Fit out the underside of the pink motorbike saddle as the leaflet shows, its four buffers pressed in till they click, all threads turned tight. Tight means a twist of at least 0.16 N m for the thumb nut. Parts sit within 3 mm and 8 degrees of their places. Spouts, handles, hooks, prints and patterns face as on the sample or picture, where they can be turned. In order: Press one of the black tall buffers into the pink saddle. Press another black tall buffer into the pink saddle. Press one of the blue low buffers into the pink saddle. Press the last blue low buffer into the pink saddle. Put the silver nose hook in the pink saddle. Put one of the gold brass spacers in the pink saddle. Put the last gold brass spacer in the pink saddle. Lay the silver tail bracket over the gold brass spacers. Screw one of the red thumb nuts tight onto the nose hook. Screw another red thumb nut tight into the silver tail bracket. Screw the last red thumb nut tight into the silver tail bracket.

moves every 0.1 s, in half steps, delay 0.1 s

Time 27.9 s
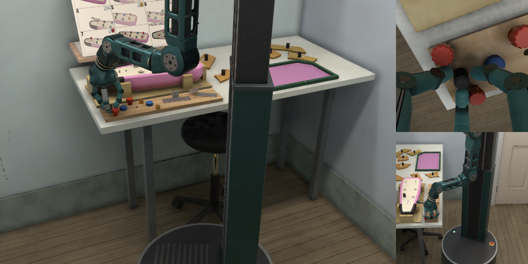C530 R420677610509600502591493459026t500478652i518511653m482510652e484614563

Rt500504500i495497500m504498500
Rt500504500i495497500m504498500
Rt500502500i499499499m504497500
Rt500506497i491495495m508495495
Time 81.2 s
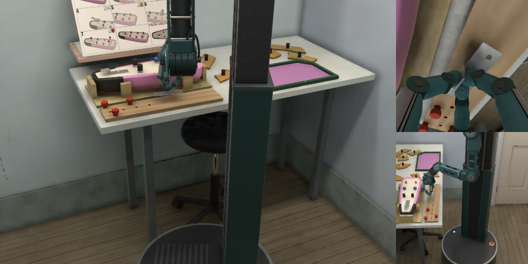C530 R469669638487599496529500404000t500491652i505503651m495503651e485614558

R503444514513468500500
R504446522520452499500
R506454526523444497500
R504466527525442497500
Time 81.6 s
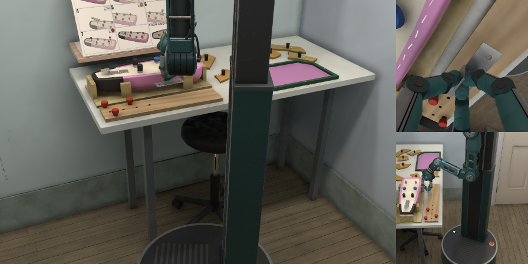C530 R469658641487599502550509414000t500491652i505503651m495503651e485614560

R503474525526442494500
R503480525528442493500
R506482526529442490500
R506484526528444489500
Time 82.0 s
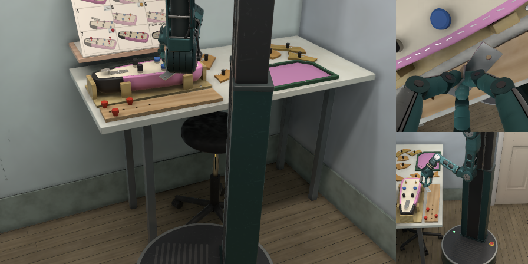C530 R470652647487598516582520446000t500491652i505503651m495503651e485614564

R504488527529446486500
R504490527530446483500
R503490525529446481500
R504490527528446480500
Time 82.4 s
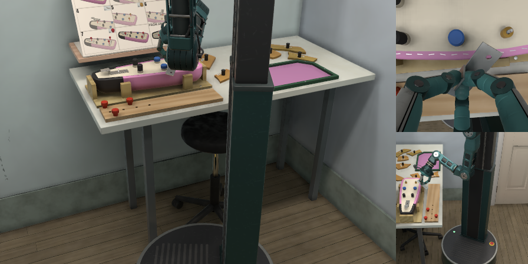C530 R471649653487594532598518488000t500491652i505503651m495503651e486613569

R504492527529448477500
R504494527527450473500
R503494525526450472500
R503494525526450472500
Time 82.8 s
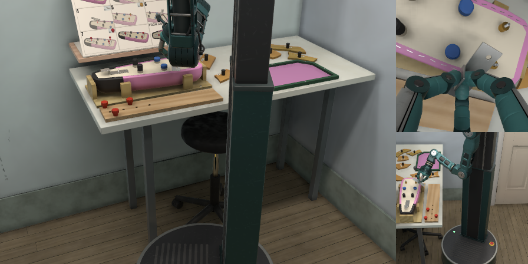C530 R472647659487588546596499529000t500491652i505503651m495503651e487613575

R503496525525450470500
R504496527525452465500
R506496526523452464500
R504496522520452463500
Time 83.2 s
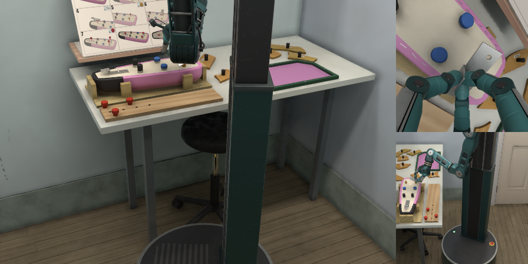C530 R473646665487580558576470558000t500491652i505503651m495503651e487612579

R504496522519454462500
R504498522518454460500
R504498522516454459500
R504498522513454458500
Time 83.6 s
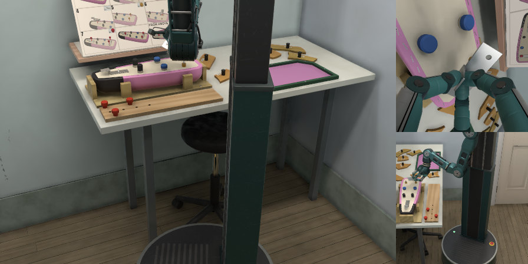C530 R474646671488575565540444573000t500491652i505503651m495503651e486611583

R506498522508454458500
R508498521507454456500
R507498519506454457500
R506500517502454459500
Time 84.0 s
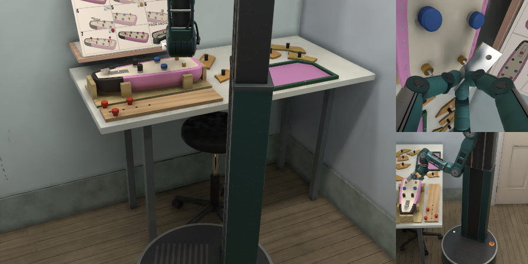C530 R476645676488574566493433574000t500491652i505503651m495503651e484610587

R506498517500454460500
R505500515498454459500
R507500514496452460500
R507500514492452461500
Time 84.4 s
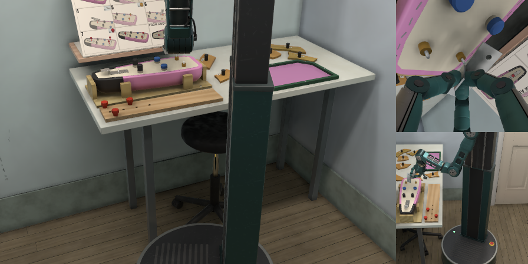C530 R477646679489577562449442563000t500491652i505503651m495503651e482608591

R507500514490452462500
R507498514490450465500
R508500512486450467500
R507500510485448469500
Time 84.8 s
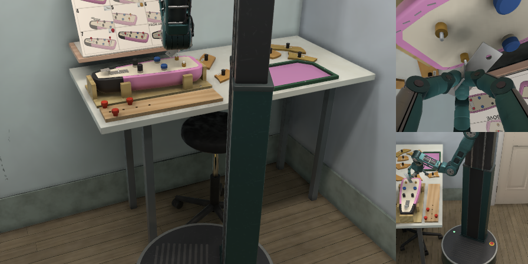C530 R479646682490584553416464541000t500491652i505503651m495503651e480607596

R507500510484448472500
R507500510481448474500
R507500510480446477500
R509500509479446479500
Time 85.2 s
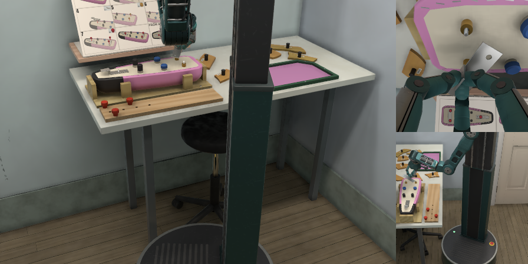C530 R480646684491592537401487507000t500491652i505503651m495503651e479604600

R508502507476446483500
R508502507477448485500
R506512504484464490500
R503520501491480495500
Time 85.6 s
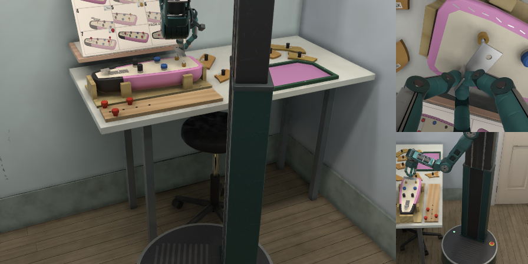C530 R482647685493598517405499469000t500491652i505503651m495503651e479601606

R500516500
R500504500500498500500
hold
hold
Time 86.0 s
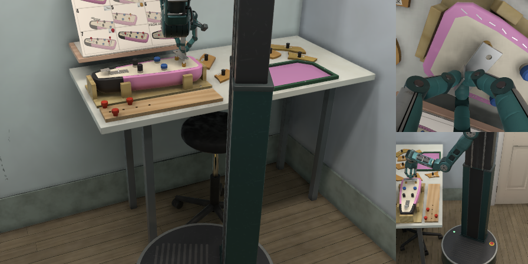C530 R483650686494599512408499460000t500491652i505503651m495503651e479601607

R499508498
R500516500498498501500
R502516499
R502512499
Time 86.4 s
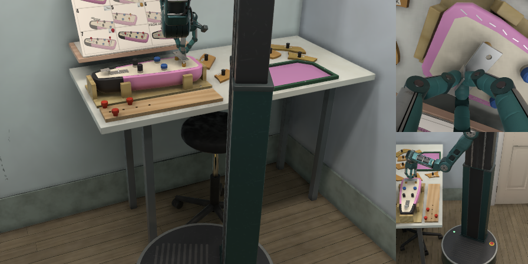C530 R483652686493599512408499460000t500491652i505503651m495503651e479601607

R499512498
R499510498
R500506500
hold
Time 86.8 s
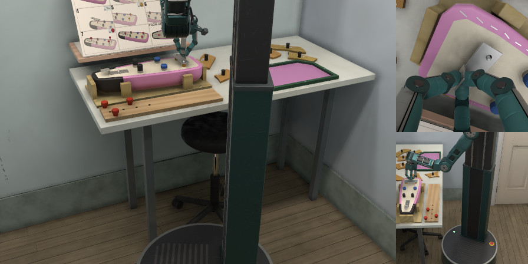C530 R483654685493599511409498459000t500491652i505503651m495503651e479601606

hold
hold
Rt500517490i480489485m519489485
R500498500t500499500i499500500m501500500
Ri501500500m499500500
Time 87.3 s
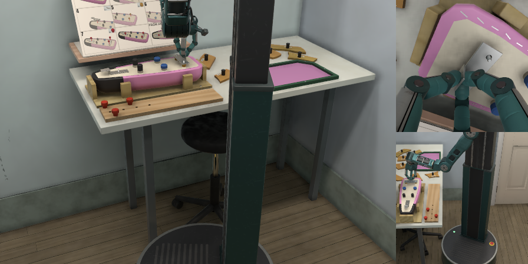C530 R483655686493599512409498459000t500491652i505503651m495503651e479601606

R500498500t500499500i501501500m499501500
Rt500499499i501501499m499501499
Rt500499499i502501499m498501499
Rt500492499i509505500m491505500
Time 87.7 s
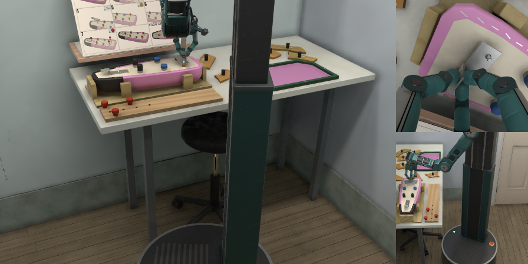C530 R483655686493599512409498459004t500487653i508504652m492504652e479601606

Rt500491499i511506500m490506500
Rt500493500i508504501m493504501
Rt500499501i503502501
R499496498
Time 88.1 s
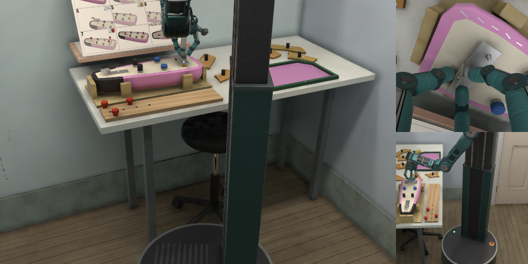C530 R483654686493599512409498459023t500479652i517510652m484509652e479601606

R497480495t500502500
R489464487
R476462469497498499500
R463468451496494497500
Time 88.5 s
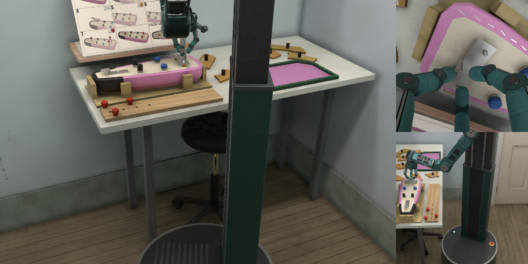C530 R482650685493599512409498459022t500481652i517510652m483510652e479601606

R448484434496492497500
R438500424496492497500t500497500i503501500m497502500
R436512420495494498500t500494500i505503500m495503500
R437520422495494498500
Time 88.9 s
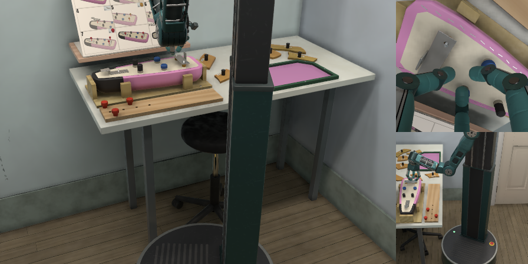C530 R471646671495599510411500455023t500481652i517510652m483510652e476606596

R440526423494492496500
R440530423494492496500
R438532424495492498500
R438536424495492498500
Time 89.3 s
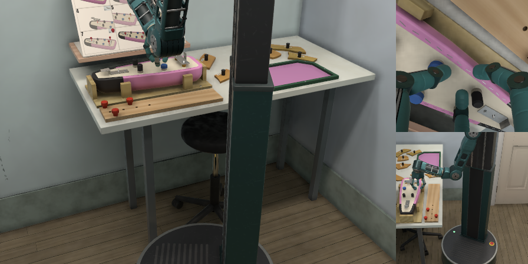C530 R458652654497600506413500450033t500475652i522512652m478512652e473610585

R440538423495492498500
R441538424495492498500
R442538428495492498500
R446538431495494498500
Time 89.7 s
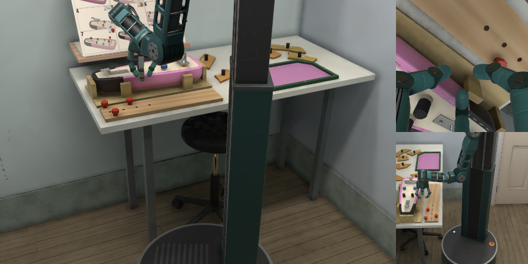C530 R445660637499600503416500445034t500475652i522513652m478513652e473612576

R457532448496496500500
R470522466498496501500
R485510483498498501500
hold
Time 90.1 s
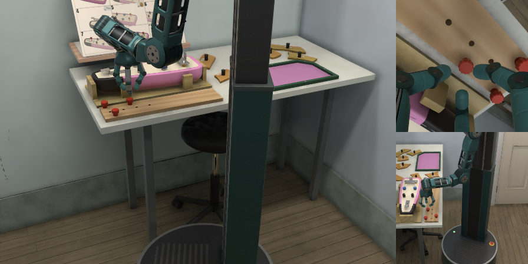C530 R435666626500600501419500442034t500475652i522513652m478513652e472612573

hold
hold
R502514499
R502528499
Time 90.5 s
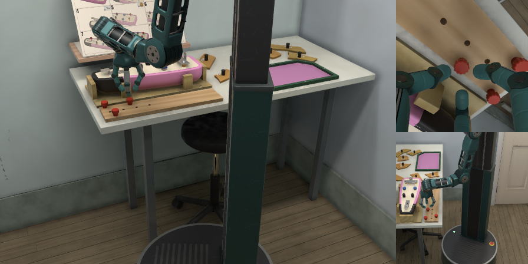C530 R435667625500600500419500442034t500475652i522513652m478513652e472612573

R503532501
R501530502t500502500i498499500m502499500
R500528500t500504500i496498500m504498500
R500522500t500504500
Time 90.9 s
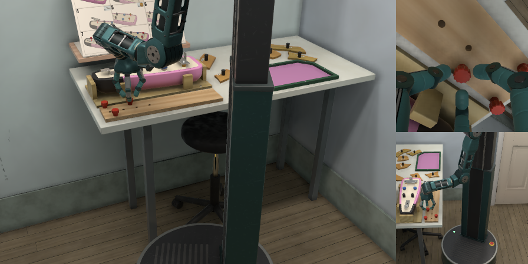C530 R435673625500600500419500442033t500475652i522512652m478512652e472612573

R500512500t500504500i496497500m504498500
Rt500504500i496497500m504498500
Rt500504500i496497500m504498500
Rt500499500i499500500m501500500
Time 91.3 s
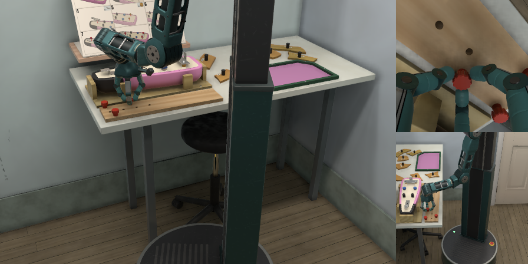C530 R435676625500600500419500442023t500480652i517510653m483510653e472612573

Rt500511494i485491491m515491491
Rt500523487i471483479m529483479
Rt500531480i463479468m537479468
Rt500529481m535480470
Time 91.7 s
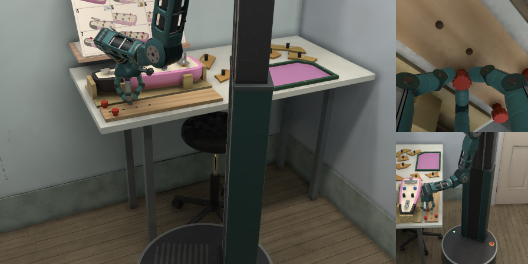C530 R435676625500600500419500442019t500482651i515509652m485509652e472612573

R500496500t500529482i465480470m535480471
R499478503500496500500t500528482
R497458508500492500500
R490440525500476500500
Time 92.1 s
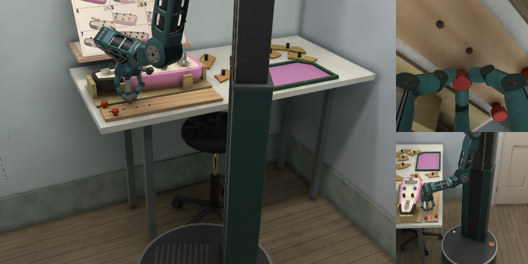C530 R435674625500600500419500441018t500483651i515509651m485509651e472612573

R480430545500458500500
R474436560500442500500
R471448568500436500500
R470458570500432500500
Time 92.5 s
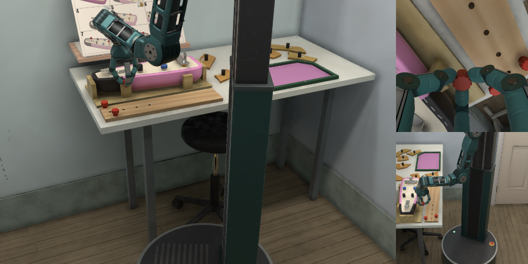C530 R432661634500600499439499420018t500483651i515509651m485509651e469611576

R470466570502432499500
R472474570502432499500
R473478567501434502500
R476482556501446502500
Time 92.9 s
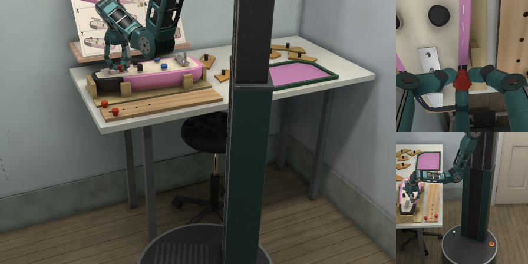C530 R425653649500600499486499401018t500483651i515509651m485509651e465608584

R483488542503460501500
R491496522502478499500
hold
R502500499501500502500
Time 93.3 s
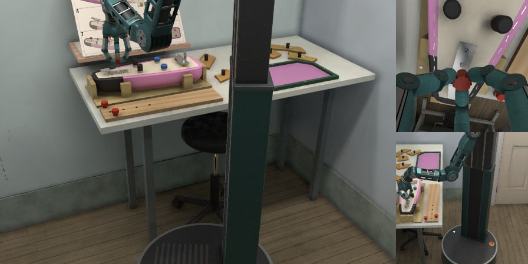C530 R421650659500600500516500401018t500483651i515508651m485509651e463606590

hold
hold
R500516500
R500530500
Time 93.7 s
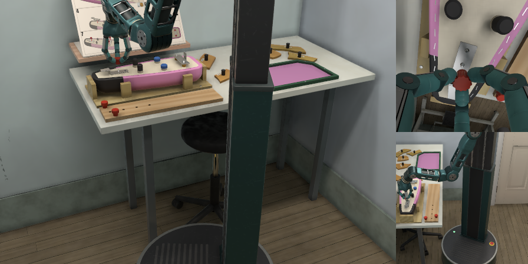C530 R421650659500600500517500401018t500483651i515508651m485509651e464606590

R501528497
R501520497
R500516500
R500512500500506500500
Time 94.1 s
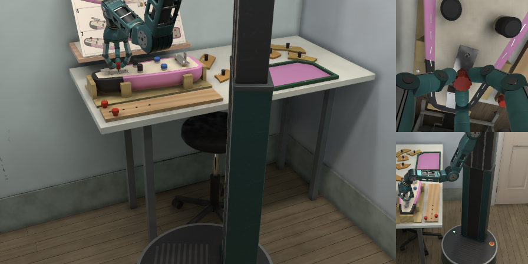C530 R421656658500600500516500401018t500483651i515508651m485509651e464607589

R500506500500544500500
R502502499498586501500
R500502500500606500500
R500502500499610498500
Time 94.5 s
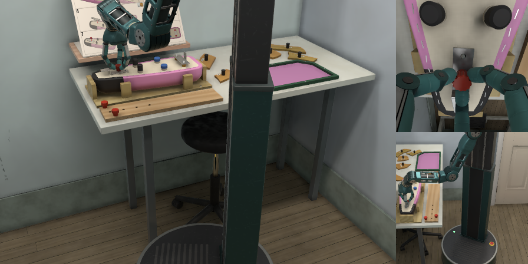C530 R421657658499600500484499401018t500483651i515508651m485509651e461605591

R500502500499610498500
R500502500500610500500
R500502500500610500500
R500500500498602501500
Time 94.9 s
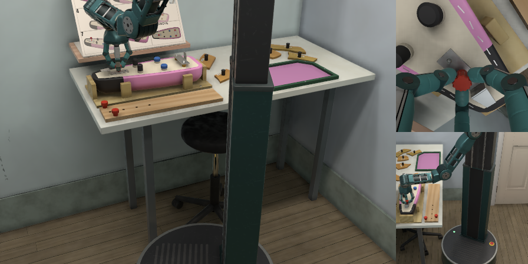C530 R421657658499600500417500444017t500483651i515508651m485509651e451597599

R500498500498564501500
R500494500500524500500
hold
hold
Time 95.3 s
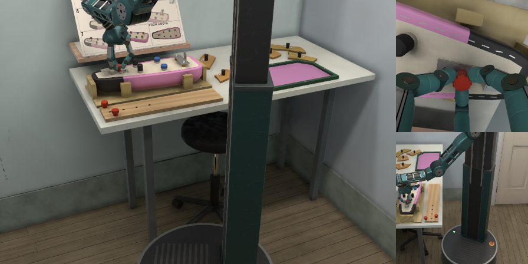C530 R421657658499600500400499490018t500483651i515508651m485509651e447590607

R500494500t500522488i472484480m528484480
Rt500508497i490494495m510494495
Rt500499500i501500500m499500500
R500496500499494498500t500499500
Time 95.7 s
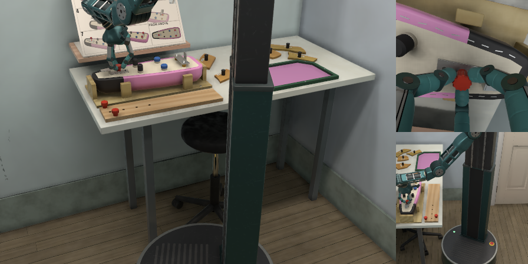C530 R421657658499600500400499490018t500483651i515509652m485509651e447590607

R500496500500464500500t500499499i501501499m499501499
R501498497500440500500t500499499
R508500494500454500500
R515500490500482500500m499500500
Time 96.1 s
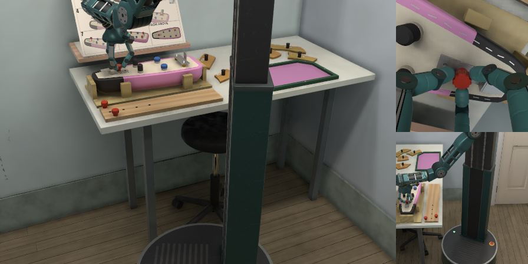C530 R421657658500600500406500467024t500480651i517510652m483510651e448594603

R524502499t500501500
R523502511m502499499
R493502521m504498499
R460500527
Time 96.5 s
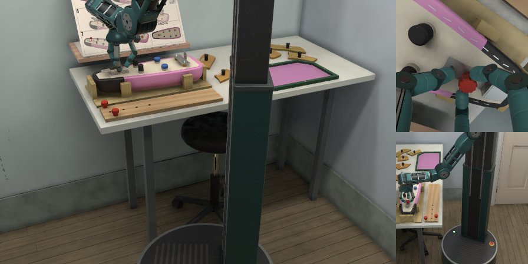C530 R425657658500600500409500460026t500481651i518510651m479512652e452597601

R458498514i498499500m504498499
R473500495m501499500
R491502464i492495498
R500502445
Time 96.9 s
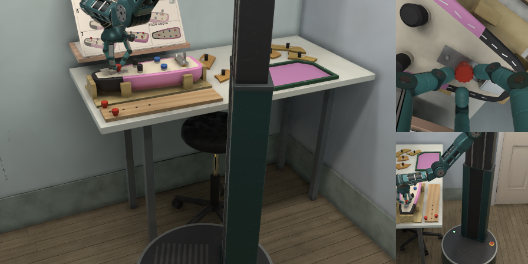C530 R419657660500600500408500460026t500479651i521512653m483510651e447592605

R518504464t500506498i498499499m499500500
R531502505t500509497i501500500
R539502525t500506498
R533502531
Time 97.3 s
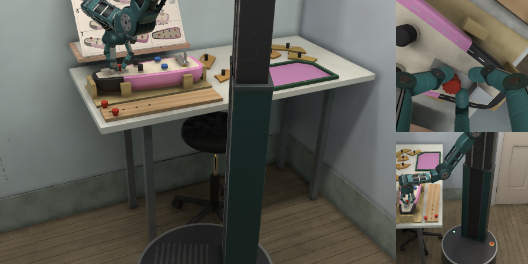C530 R422656655499600500409499460025t500480651i516509651m480512652e451597600

R497504530t500499500m507496498
R455500531m506496498
R453498512m505497498
R471500492i493496498m501500500
